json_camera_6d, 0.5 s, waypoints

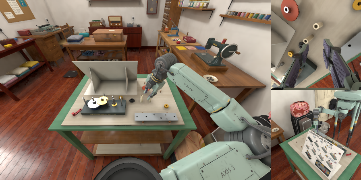R 80 24 604, -19 56 81, 57 73 -37, 35. Camera 1315, 0 -74 -67
{"arm": {"position": [0.080, 0.024, 0.604], "rotation": [0.797, -0.395, 0.457, 0.574, 0.730, -0.371], "gripper": 0.035}}

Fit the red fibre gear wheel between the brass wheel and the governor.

{"arm": {"position": [0.104, -0.003, 0.658], "rotation": [0.975, -0.080, 0.207, 0.195, 0.757, -0.624], "gripper": 0.035}}
